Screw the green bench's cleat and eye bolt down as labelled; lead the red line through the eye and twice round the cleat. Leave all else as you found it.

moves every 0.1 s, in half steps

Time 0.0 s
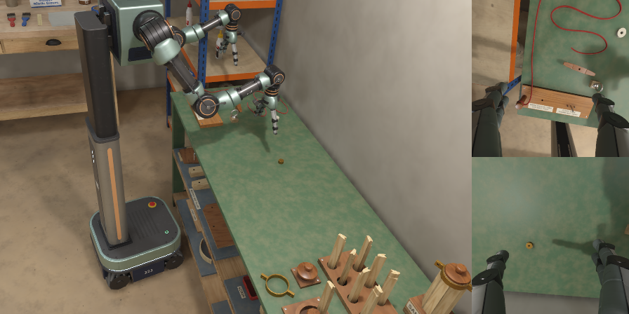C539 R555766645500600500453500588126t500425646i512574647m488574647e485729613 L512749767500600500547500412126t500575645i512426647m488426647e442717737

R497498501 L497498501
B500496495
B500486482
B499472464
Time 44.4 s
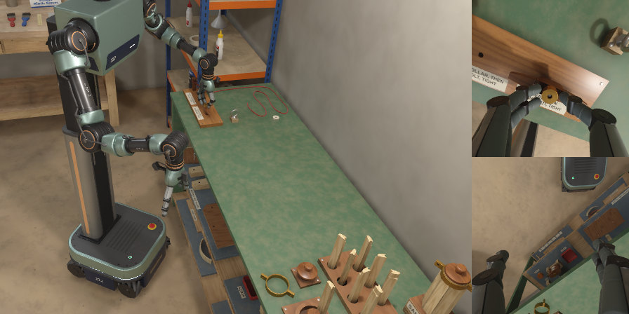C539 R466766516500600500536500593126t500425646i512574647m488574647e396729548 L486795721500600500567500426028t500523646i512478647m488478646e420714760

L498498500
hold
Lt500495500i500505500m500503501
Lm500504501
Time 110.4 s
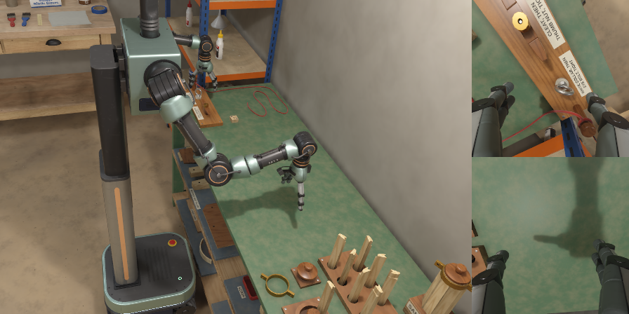C539 R576778545500600500474500596126t500425646i512574647m488574647e501741528 L481786752500600500404500528120t500569647i512432648m488432648e406711729

Lt500510498i500491498m500491498
hold
Lt500503499
L504498496501498499500t500489500i500507500m500508500
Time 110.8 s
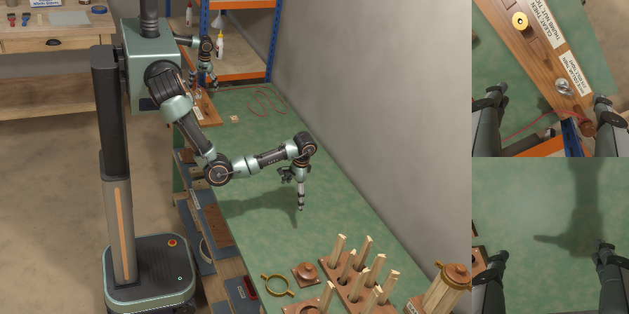C539 R576778545500600500474500596126t500425646i512574647m488574647e501741528 L481786752500600501404500528126t500575646i512426647m488426647e406711729

L518498492500492497500t500487500i500512500m500512500
L536498488501484496500m500511500
L556498484501476496500t500492499i500510499m500510499
L577498479501468493500t500493499i500510499m500511499
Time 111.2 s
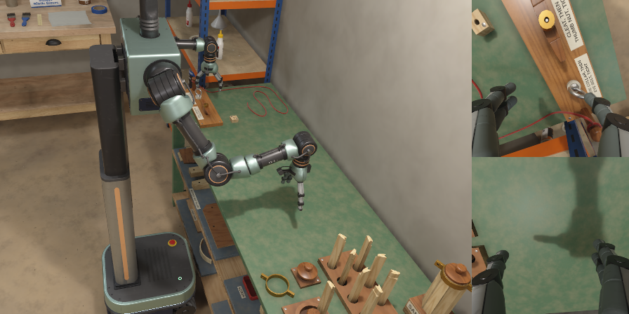C539 R576778545500600500474500596126t500425646i512574647m488574647e501741528 L490786750503600501401503515103t500561646i512441647m488441647e411720725

L597498473501462490500t500494500i500511500m500511500
L605496470503458489500t500494500i500512500m500512500
L609496469504456490500t500494500i500512497m500513496
L608496470504456490500t500493500i500512494m500512493
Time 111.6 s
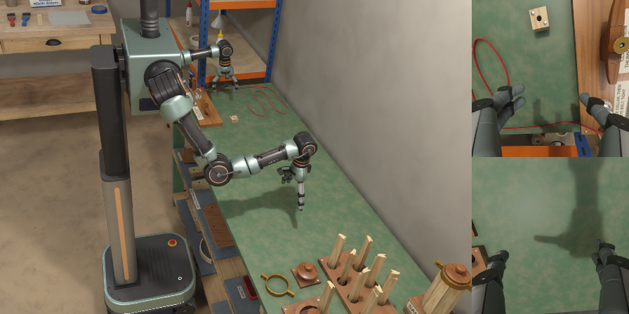C539 R576778545500600500473500596126t500425646i512574647m488574647e501741528 L513786744509599504402510485081t500554646i512455645m488456645e431734714

L611496470504456487500t500492500i500513488m500513487
L611496470504456487500t500491498i500513486m500512487
L611498470503454489500t500491495i500511490m500511491
L603498473504458490500t500491492i500510495m500510496
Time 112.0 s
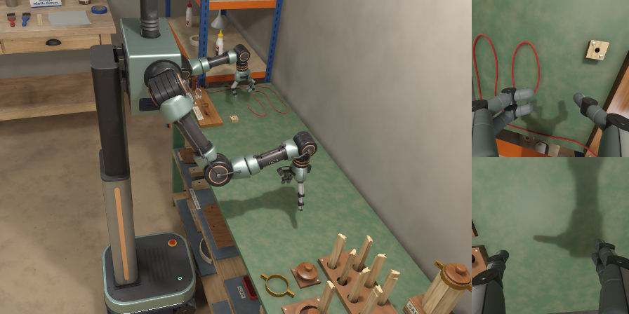C539 R576778544500600500474500596126t500425646i512574647m488574647e500741528 L537786738515598510413518454055t500543643i512470631m488471631e453738702

L588496476504464490500t500490489i500509499m500509499
L570496481503472491500t500488488i500512499m500512499
L549496486501480493500t500490491i500506499m500505499
L531498491501486496500t500492496i500505500m500505500
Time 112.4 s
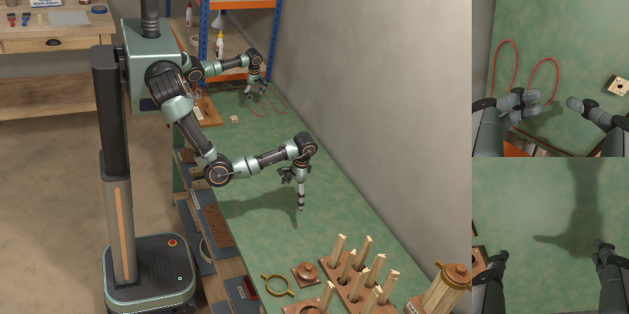C539 R576778544500600500474500596126t500425646i512574647m488574647e500741528 L551786735517597514424522439032t500530630i512481630m488481630e467734695

L511498497t500494499i500504500m500503500
L501498499t500495500i500503500
Lt500492500
Lm500501500
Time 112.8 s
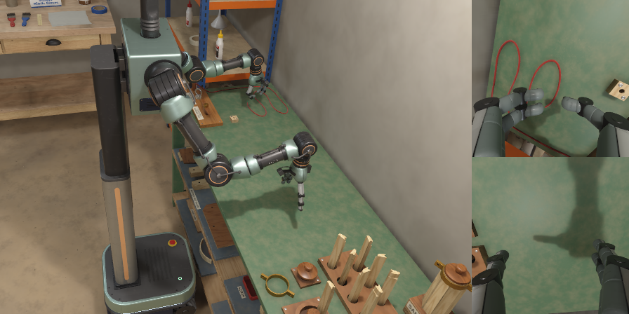C539 R576778544500600500474500596126t500425646i512574647m488574647e500741528 L552786734517597515425523438022t500523630i512483631m488483630e469734694

Lt500495500
Lt500500499
L497502500t500498498i500503499m500503499
L497510500t500499500i500501500m500501500
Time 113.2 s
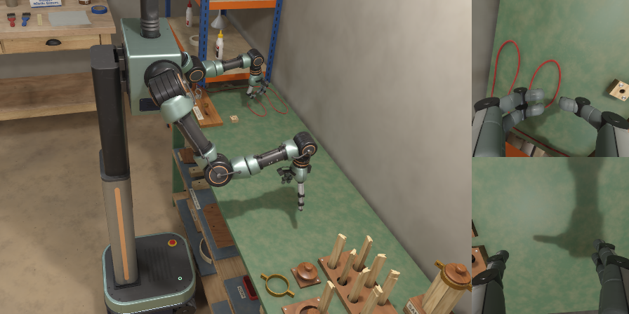C539 R576778544500600500474500596126t500425646i512574647m488574647e500741528 L552786735517597515425523438018t500520629i512485630m488485630e469734694

L497522500500498500500t500496499i500503499m500503499
L499534499t500498501i500499501m500499501
L499544499
L499556499500498500500
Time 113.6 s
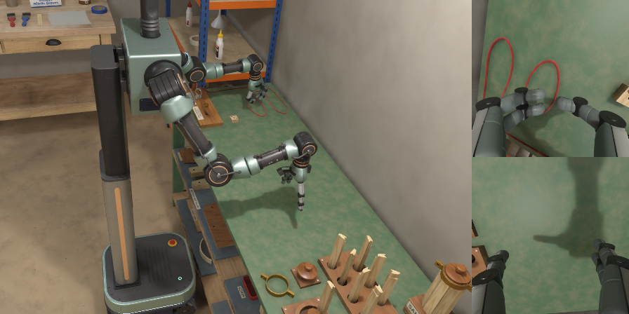C539 R576778544500600500474500596126t500425646i512574647m488574647e500741528 L552795735517597515425523437015t500517629i512485631m488485631e469734693

L499562499i500499500m500499500
L500564497499498499500
L499562499
L499554499501498499500
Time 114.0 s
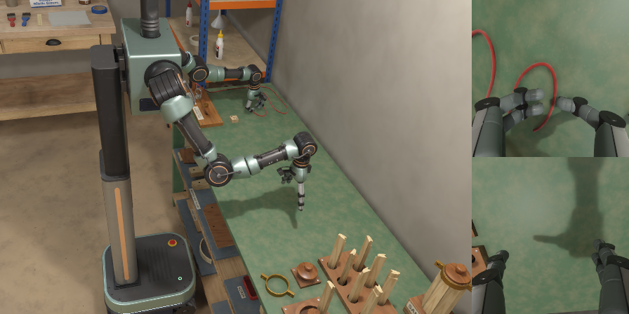C539 R576778544500600500474500596126t500425646i512574647m488574647e500741528 L552808735517597514426522436016t500517630i512484631m488484631e472732692

L499544499
L497528497
L496514499
L496512499
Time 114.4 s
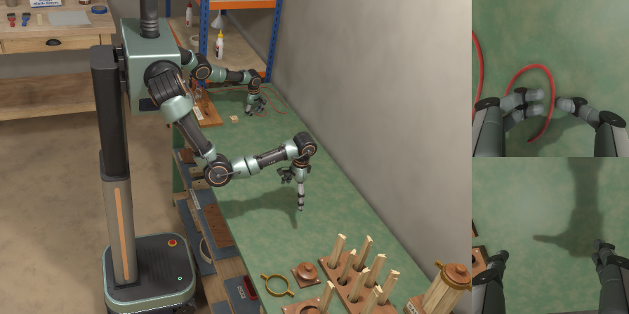C539 R576778544500600500474500596126t500425646i512574647m488574647e500741528 L553813734517597515427523436015t500516629i512484631m488484631e476729691

L496514499
hold
Lt500501502
hold
